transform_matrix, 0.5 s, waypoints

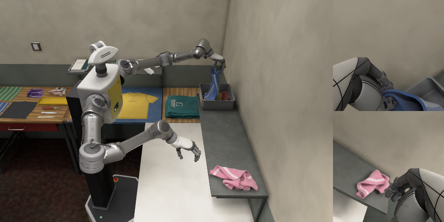R 615 -336 496, 18 0 -98, 98 1 18, 59, tips 12 13 134, 24 88 136, 6 89 135, -11 89 131. L 758 433 593, 12 2 -99, -98 -15 -12, 2, tips 18 -44 132, 26 -62 135, 6 -62 136, -11 -56 132. Base. Camera 649 -1256 1485, -13 79 -61, 99 16 0
right matrix: -0.009 0.984 0.177 0.615 1.000 0.010 -0.002 -0.336 -0.004 0.177 -0.984 0.496; gripper: 0.059; thumb: 0.012 0.013 0.134; index: 0.024 0.088 0.136; middle: 0.006 0.089 0.135; ring: -0.011 0.089 0.131
left matrix: 0.155 -0.981 0.116 0.758 -0.988 -0.154 0.017 0.433 0.002 -0.117 -0.993 0.593; gripper: 0.002; thumb: 0.018 -0.044 0.132; index: 0.026 -0.062 0.135; middle: 0.006 -0.062 0.136; ring: -0.011 -0.056 0.132
base: 0.000 0.000 0.000

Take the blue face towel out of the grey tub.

right matrix: -0.009 0.984 0.179 0.615 1.000 0.010 -0.002 -0.336 -0.004 0.179 -0.984 0.496
left matrix: 0.156 -0.978 0.137 0.751 -0.988 -0.154 0.023 0.432 -0.001 -0.139 -0.990 0.609; gripper: 0.000; thumb: 0.021 -0.070 0.120; index: 0.022 -0.045 0.128; middle: 0.006 -0.052 0.131; ring: -0.011 -0.056 0.131
